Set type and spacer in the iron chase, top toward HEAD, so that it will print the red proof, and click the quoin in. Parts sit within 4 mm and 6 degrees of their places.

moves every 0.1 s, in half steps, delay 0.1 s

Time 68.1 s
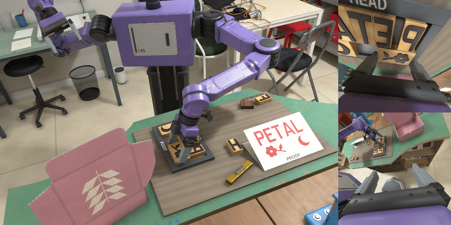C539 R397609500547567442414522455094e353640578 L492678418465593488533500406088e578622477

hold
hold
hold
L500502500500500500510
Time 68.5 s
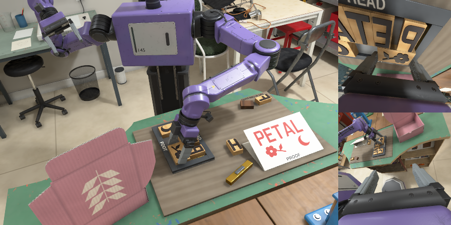C539 R397609501547567442414522455094e353640578 L492679418465593487533500406088e578623477

hold
hold
L500500500
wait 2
L500490500
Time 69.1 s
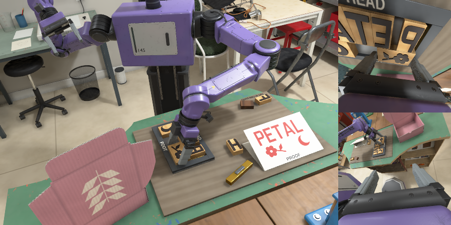C539 R397609500547567442414522455094e353640578 L492679418465593487533500406094e578623477

L500480500
L500468500
L504462502
L517458512498502494500
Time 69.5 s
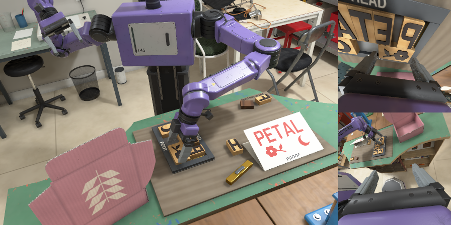C539 R397609500547567442414522455094e353640578 L492676418465593487533500406094e578622477

L536458528494504489460
L563462549489506480460e549476535
L584470566487508474460e564478551
L599478577487510472500e568484561
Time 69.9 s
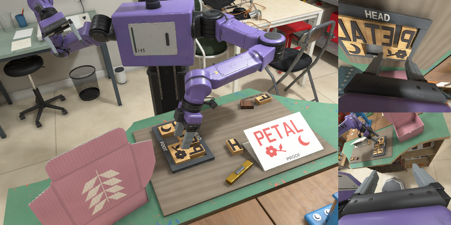C539 R397609500547567442414522455094e353640578 L499669424471594484531493405054e582617479

L604484580489512470500
L605492582492514471500
L604496583493514472500
L602500584496516480500
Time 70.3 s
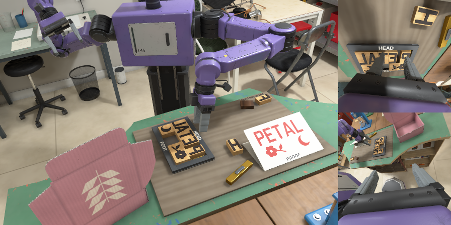C539 R397609500547567442414522455094e353640578 L517666437486597478522482404052e595614491

L601502586501518486500
L599506587506520495500
L598508588510520500500
L596510589515520509500
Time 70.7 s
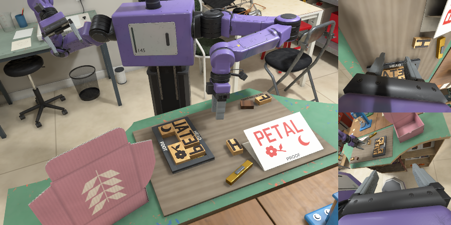C539 R397609500547566442414522455094e353640578 L534666452491597479510480402052e606614510

L593512589517520515500
L592516590519522523500e511500659
L589520590519520526500e494498652
L586526587520518528500
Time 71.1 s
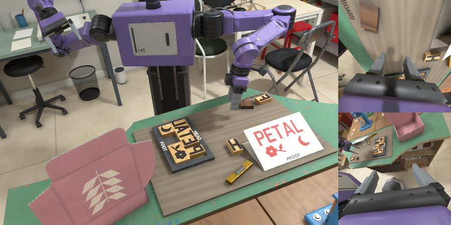C539 R397609500547566442414522455094e353640578 L550668467479597490499490401052e611614537

L580528579519516526500
L566528565515514521500
L550526549510510515500
L530518530506506508500
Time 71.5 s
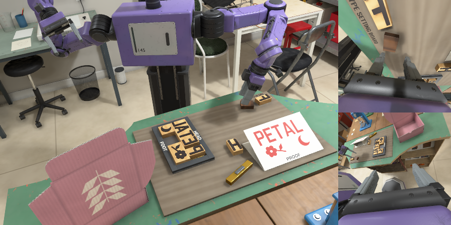C539 R397609501547567442414522455094e353640578 L563673480465594502491498400052e608615558

hold
hold
hold
L500512500
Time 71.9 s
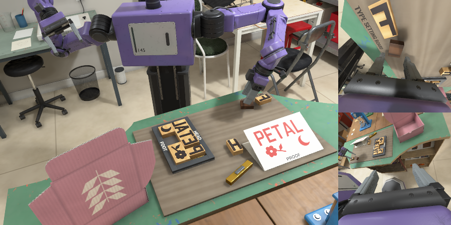C539 R397609500547567442414522455094e353640578 L566675483463593504489500401052e607615562

L498526501
L498534501
L500532500
L500524500
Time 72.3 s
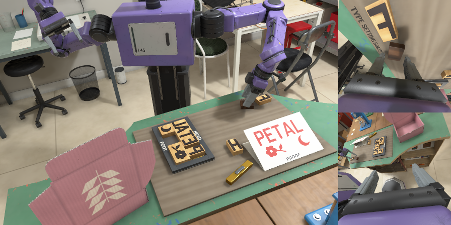C539 R397609500547567442414522455094e353640578 L566679483463593504489500401052e607615561

L500516500
L500508500
hold
hold
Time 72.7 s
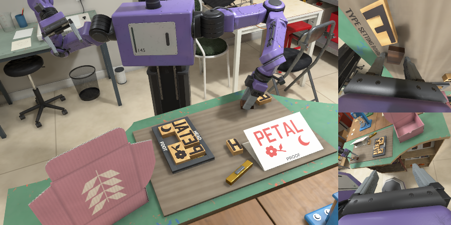C539 R397609500547567442414522455094e353640578 L566681483463593504489500401052e607615561

L500500500500500500476
hold
hold
hold
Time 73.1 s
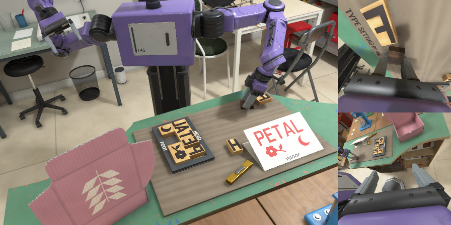C539 R397609500547567442414522455094e353640578 L566682483463593504489500401037e607615561

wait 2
L500486500
L499472498
L488452492499496493500
L472444481497492487500
L441442463495488478500
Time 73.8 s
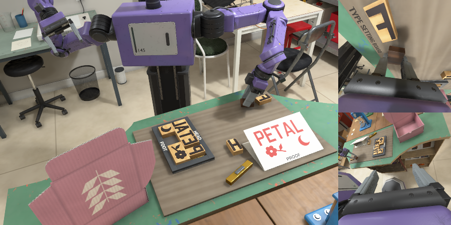C539 R397609500547567442414522455094e353640578 L566679483463593504489500401037e607615561

L416450444491486474500
L396462432490482469500
L389472428489480470500
L385480426488478476500
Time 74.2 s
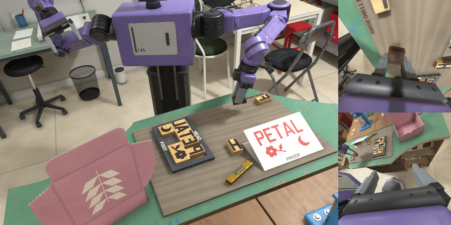C539 R397609501547567442414522455094e353640578 L553669475478598498497497400037e611613546

L384486427488478482500
L381492427490478490500
L377496428492478499500
L375502429495478509500
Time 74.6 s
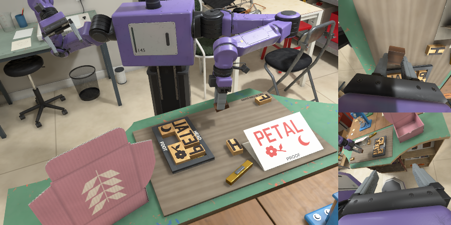C539 R397609500547567442414522455094e353640578 L533666462492599490509491401037e607614514

L375506429497480518500e432516388
L374510430500480526500
L374514430502482532500
L378518432504484533500
